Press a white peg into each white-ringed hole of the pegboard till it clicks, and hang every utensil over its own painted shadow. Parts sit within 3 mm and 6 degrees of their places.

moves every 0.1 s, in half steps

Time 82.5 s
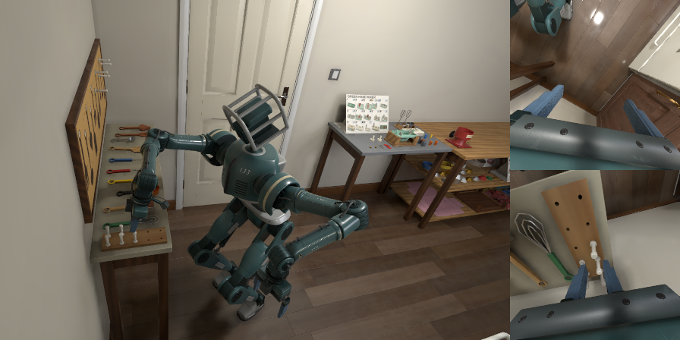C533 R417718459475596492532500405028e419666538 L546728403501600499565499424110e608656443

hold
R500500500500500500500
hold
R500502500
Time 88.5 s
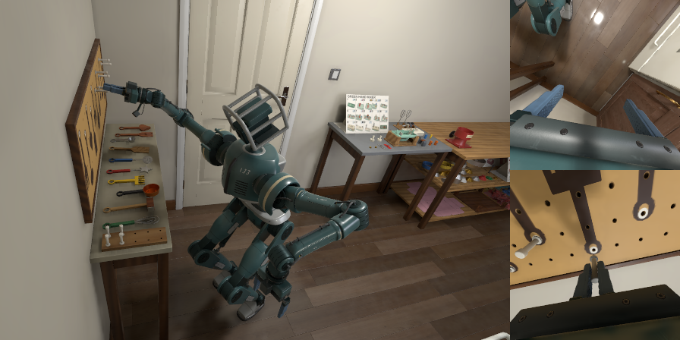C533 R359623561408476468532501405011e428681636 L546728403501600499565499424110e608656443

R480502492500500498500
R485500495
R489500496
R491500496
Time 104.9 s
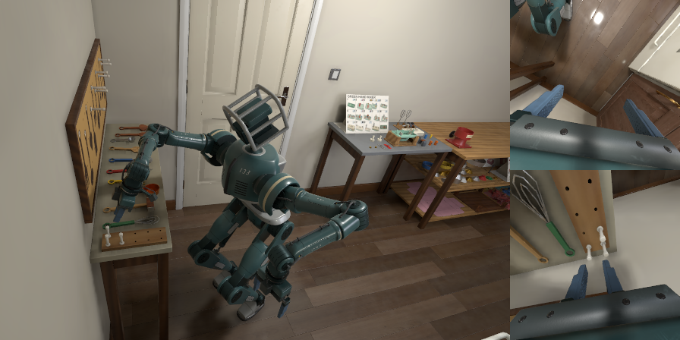C533 R403709459466593489531500405028e419663540 L546728403501600499565499424110e608656443

R517556472506496478500
R508542488502498489500
R501522496
R500508500500500500500
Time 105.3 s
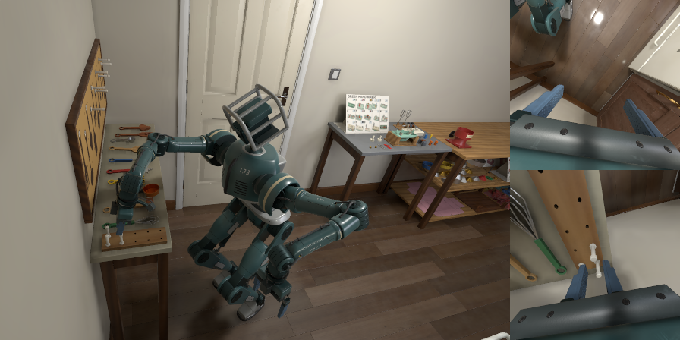C533 R406718455476597491532499405028e420669535 L546728403501600499565499424110e608656443

hold
hold
hold
hold
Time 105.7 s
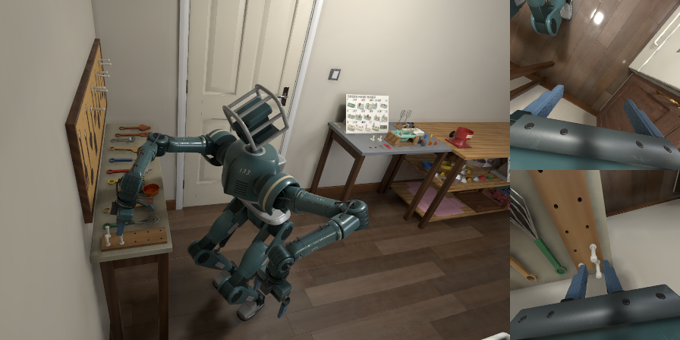C533 R406719455476597491532500405028e420669535 L546728403501600499565499424110e608656443

R498498500
hold
hold
hold
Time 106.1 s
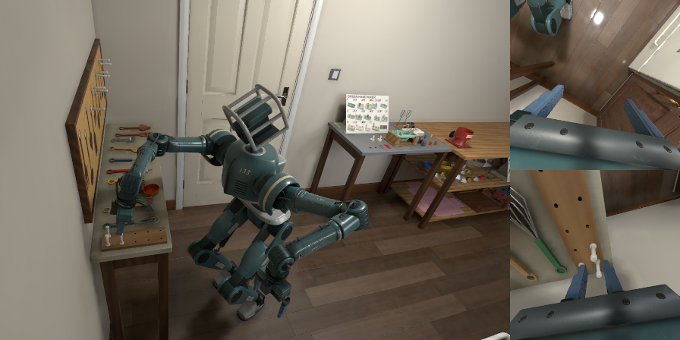C533 R405718456476597491532500405028e420669535 L546728403501600499565499424110e608656443

R498514500
R496528499
R498544498
R500548498
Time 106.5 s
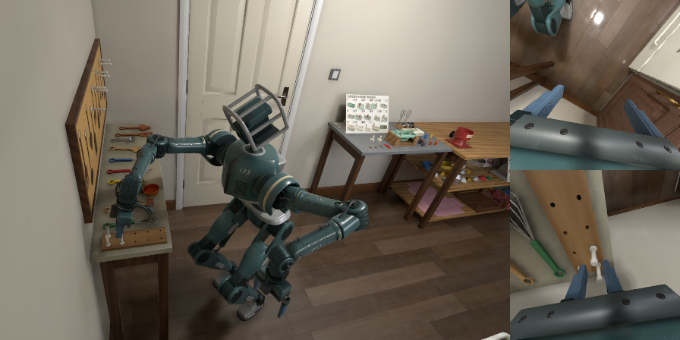C533 R405722455476597491532500405028e420672535 L546728403501600499565499424110e608656443

R500544500
R500534500
R500520500
hold
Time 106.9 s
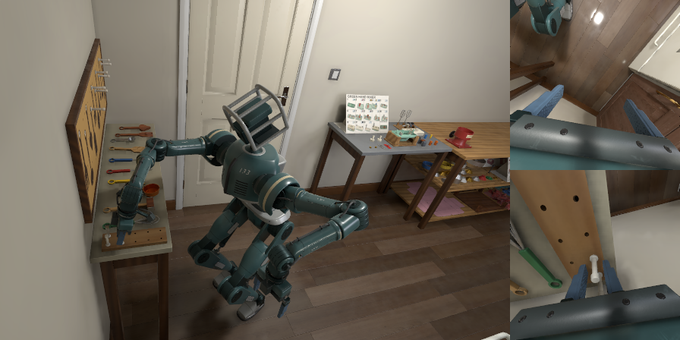C533 R405731455476597491532500405028e419675535 L546728403501600499565499424110e608656443

hold
hold
R500500500500500500472
hold
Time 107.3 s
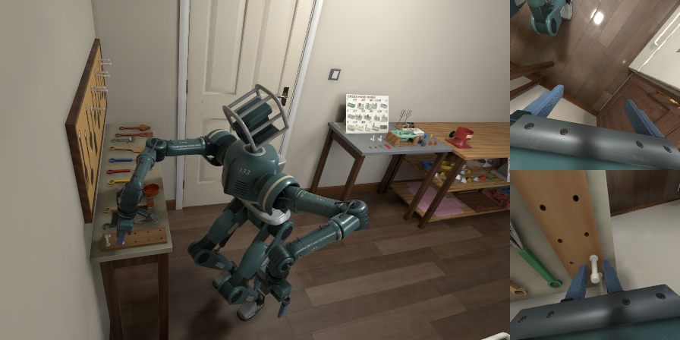C533 R405731455476597491532500405026e419675535 L546728403501600499565499424110e608656443

hold
hold
hold
hold
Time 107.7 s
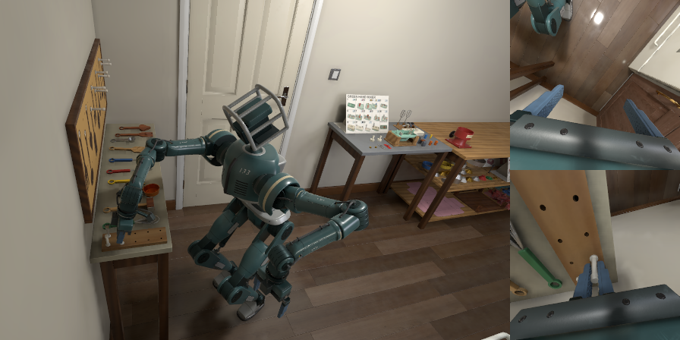C533 R405731455476597491532500405011e419675535 L546728403501600499565499424110e608656443

hold
hold
R500488500
R500476500
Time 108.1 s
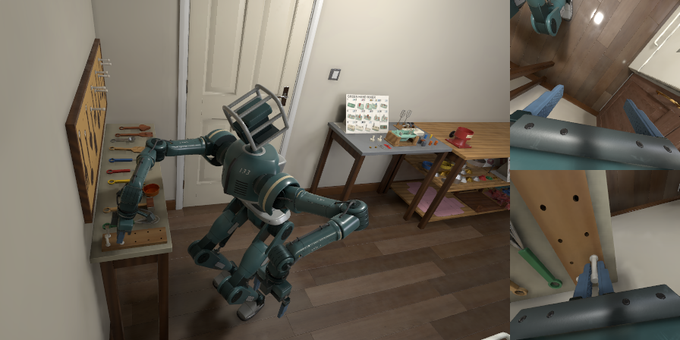C533 R405730455476597491532500405011e419675535 L546728403501600499565499424110e608656443

R500466500500500502500
R498458502499500504500e503472504
R494442511497502513500e497460517
R487422523493504524500e492448530
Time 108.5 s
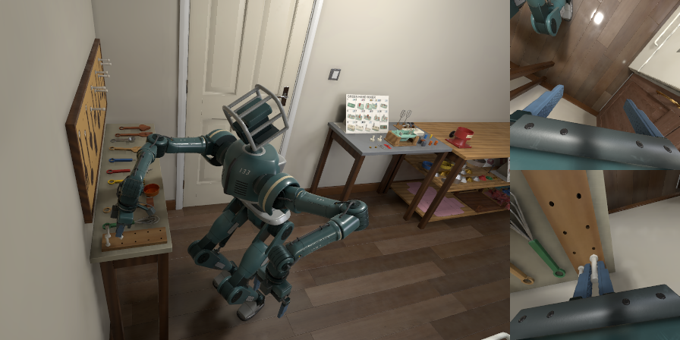C533 R404721456471595490532500405011e419670537 L546728403501600499565499424110e608656443

R476408542489504535500e485440554
R469400558487506544500e484434569
R465398567485506546500e485438577
R464396571486506548500e490442578
